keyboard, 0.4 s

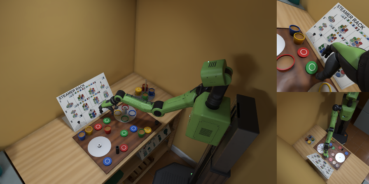R -191 1164 986, 0 100 0, -97 0 23, 69, tips 15 5 124, 24 88 125, 6 89 125, -10 40 66. Base. Camera 1259, 3 69 73, 100 -4 0

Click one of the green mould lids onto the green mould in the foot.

> a1 f18 s7 q1
